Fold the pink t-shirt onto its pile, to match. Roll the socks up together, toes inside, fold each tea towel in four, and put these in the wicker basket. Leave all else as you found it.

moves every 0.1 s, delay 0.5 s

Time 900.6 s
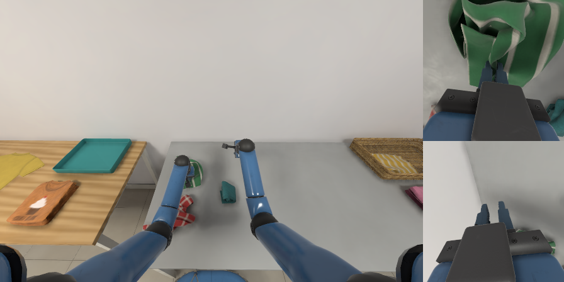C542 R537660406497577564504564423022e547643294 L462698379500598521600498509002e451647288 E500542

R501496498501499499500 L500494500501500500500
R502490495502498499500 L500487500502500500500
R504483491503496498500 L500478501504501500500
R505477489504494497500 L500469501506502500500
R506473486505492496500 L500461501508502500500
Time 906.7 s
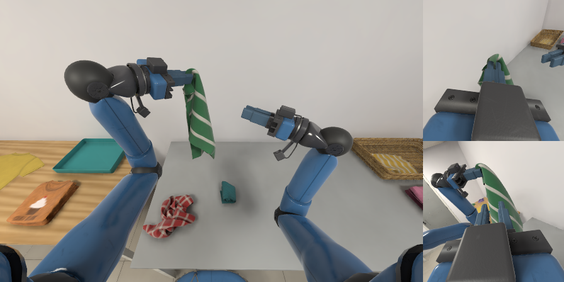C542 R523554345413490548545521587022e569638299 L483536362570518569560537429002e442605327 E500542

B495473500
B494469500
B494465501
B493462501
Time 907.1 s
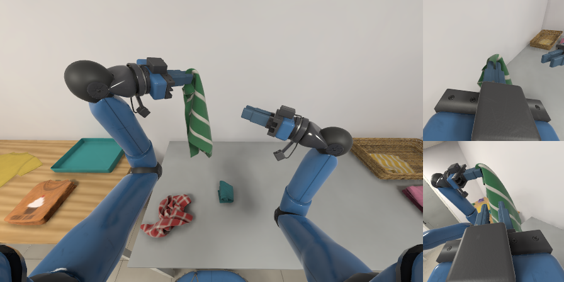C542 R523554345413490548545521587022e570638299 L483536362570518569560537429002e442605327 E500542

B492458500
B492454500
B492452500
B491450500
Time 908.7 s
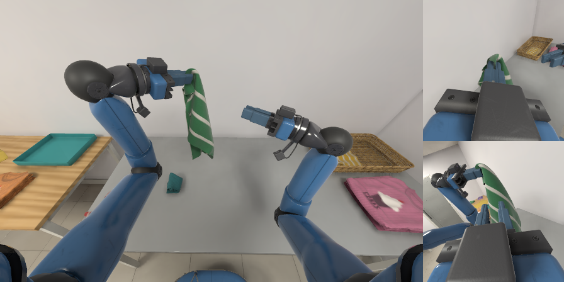C542 R523554345413490548545521587022e569638299 L483536362570518569560537429002e441605327 E500542

B491449501
B491451500
B491454500
B492456500
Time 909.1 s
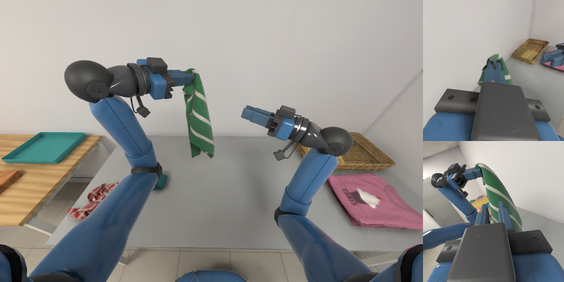C542 R523554345413490548545521587022e566638300 L483536362570518569560537429002e438605328 E500542

B493460500
B494464500
B494468501
B495471500
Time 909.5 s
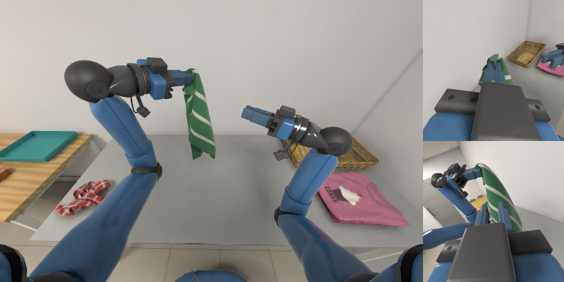C542 R523554345413490548545521587022e566638299 L483536362570518569560537429002e439605327 E500542

B496475500
B496480500
B497484500
B498489500
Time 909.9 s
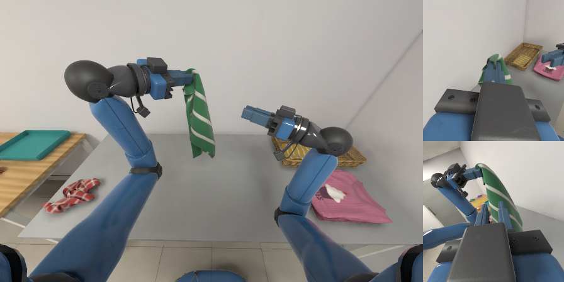C542 R523554345413490548545521587022e568638299 L483536362570518569560537429002e441605327 E500542

B499493500
hold
hold
hold
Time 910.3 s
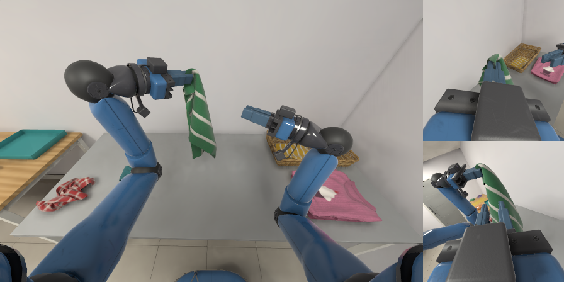C542 R523554345413490548545521587022e568638299 L483536362570518569560537429002e441605327 E500542

hold
hold
hold
hold
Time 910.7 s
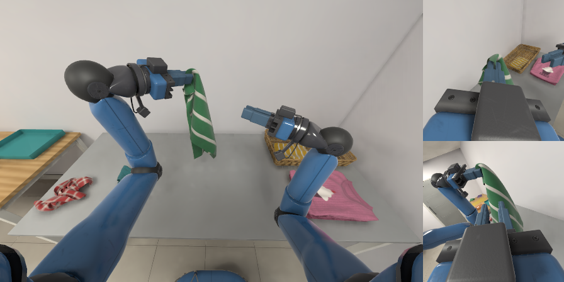C542 R523554345413490548545521587022e569638299 L483536362570518569560537429002e442605327 E500542

hold
hold
hold
hold
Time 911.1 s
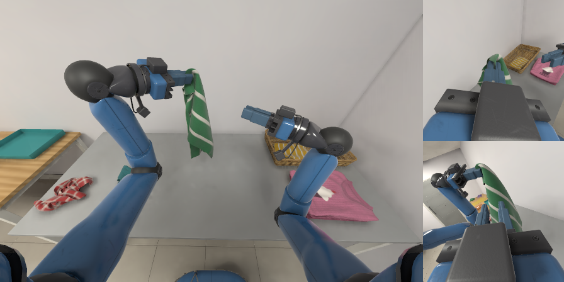C542 R523554345413490548545521587022e569638299 L483536362570518569560537429002e441605327 E500542

hold
hold
hold
hold
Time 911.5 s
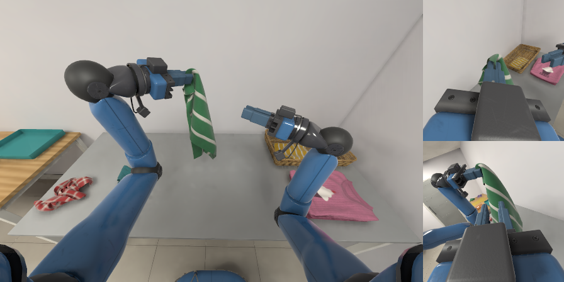C542 R523554345413490548545521587022e569638299 L483536362570518569560537429002e442605327 E500542

hold
hold
hold
hold
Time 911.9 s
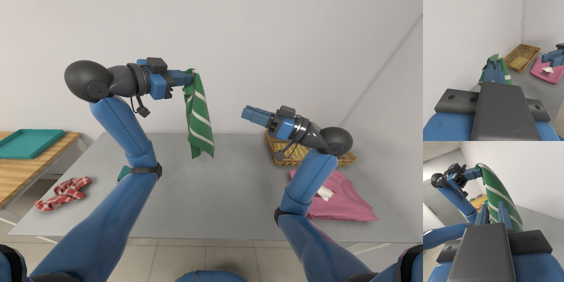C542 R523554345413490548545521587022e569638299 L483536362570518569560537429002e442605327 E500542

hold
hold
hold
hold
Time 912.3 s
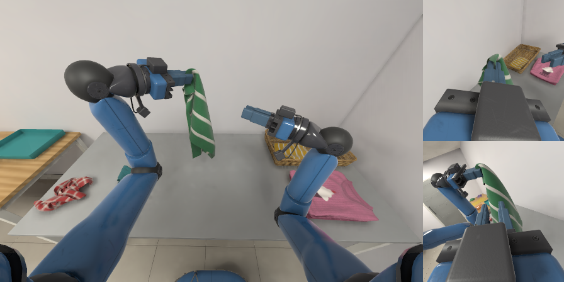C542 R523554345413490548545521587022e569638299 L483536362570518569560537429002e442605327 E500542

hold
hold
hold
hold
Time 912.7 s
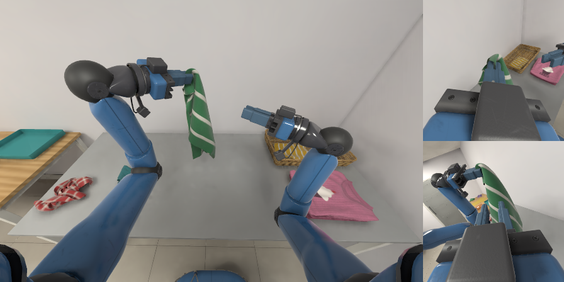C542 R523554345413490548545521587022e569638299 L483536362570518569560537429002e442605327 E500542

hold
hold
hold
hold
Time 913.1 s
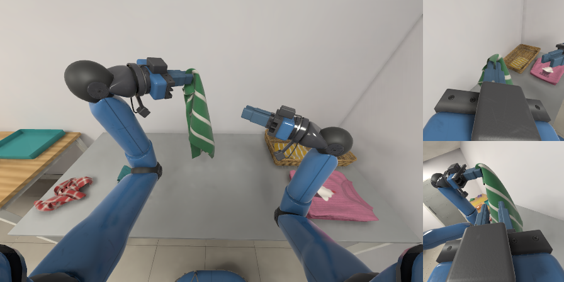C542 R523554345413490548545521587022e569638299 L483536362570518569560537429002e442605327 E500542

hold
hold
hold
hold
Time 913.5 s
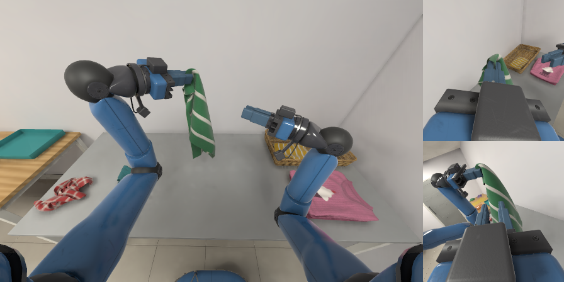C542 R523554345413490548545521587022e569638299 L483536362570518569560537429002e442605327 E500542

hold
hold
hold
hold
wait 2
